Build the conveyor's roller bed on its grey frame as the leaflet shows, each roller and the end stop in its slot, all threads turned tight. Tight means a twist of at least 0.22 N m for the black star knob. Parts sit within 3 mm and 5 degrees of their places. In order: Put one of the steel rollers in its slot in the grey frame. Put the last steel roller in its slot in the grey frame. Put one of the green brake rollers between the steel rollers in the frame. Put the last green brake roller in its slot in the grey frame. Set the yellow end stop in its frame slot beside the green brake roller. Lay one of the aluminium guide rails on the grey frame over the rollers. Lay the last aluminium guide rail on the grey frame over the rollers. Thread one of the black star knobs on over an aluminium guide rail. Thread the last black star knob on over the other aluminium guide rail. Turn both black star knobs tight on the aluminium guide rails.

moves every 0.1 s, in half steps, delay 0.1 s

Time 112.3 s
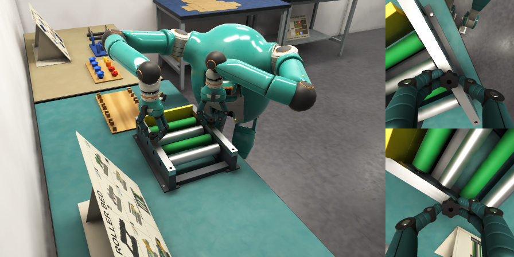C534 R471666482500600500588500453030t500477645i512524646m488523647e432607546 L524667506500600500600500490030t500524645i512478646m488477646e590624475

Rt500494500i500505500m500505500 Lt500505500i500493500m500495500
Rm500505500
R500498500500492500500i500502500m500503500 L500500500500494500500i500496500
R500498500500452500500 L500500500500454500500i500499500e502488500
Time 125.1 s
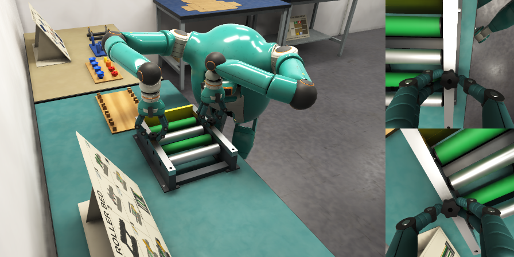C534 R472666481500600500598500481024t500478645i512520646m488520646e432608545 L524668506500600500598500519025t500523645i512481646m488481646e591623475

R500498500500564500500t500508497i500494498m500493498 L500500500500564500500t500494499i500505499m500504499
Rt500499500i500501500m500501500 L500500500500522500500t500501500i500499500m500499500
R500500500500504500500t500498500i500502500m500502500 Lt500502500i500498500m500498500
Rt500497500i500503500m500503500 Lt500503500i500497500m500497500
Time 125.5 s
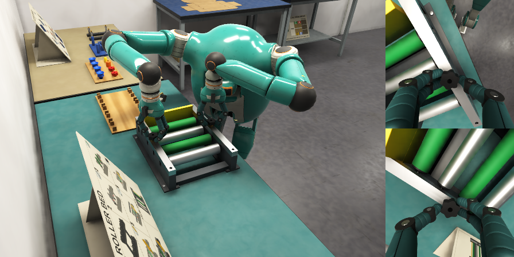C534 R472666481500600500589500454029t500476645i512522646m488522647e432607545 L524668506500600500600500490029t500525645i512479647m488479646e590624475

Rt500497500i500504500m500504500 Lt500504500i500496500m500496500
Rt500494500i500507500m500507500 Lt500505500i500493500m500492500
Rt500496500i500505500m500505500 Lt500503500i500495500m500494500
hold
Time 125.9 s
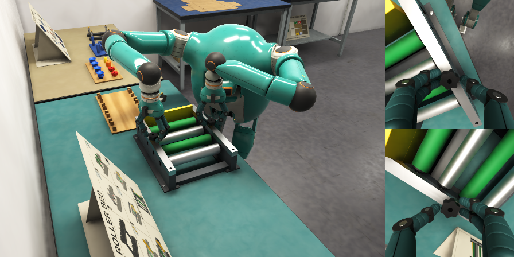C534 R472666481500600500589500454040t500471645i512527646m488527647e432607545 L524668506500600500600500490039t500529645i512473647m488473646e590624475

R500500500500492500500 L500500500500492500500
R500500500500452500500 L500500500500454500500
R500500500500412500500 L500500500500412500500
R500500500500394500500 L500500500500394500500e500482502
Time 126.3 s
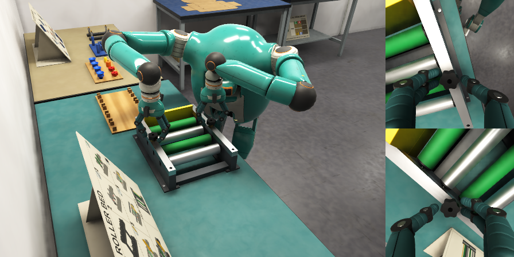C534 R472666481500600500599500487041t500470645i512528646m488528647e432608545 L524668506500600500597500525041t500529645i512472647m488472646e590623475

R500500500500390500500 L500500500500390500500
R500500500500390502500 L500500500502390500500
R500500500500390502500 L500500500502390500500
R500500500500390500500 L500500500500390500500
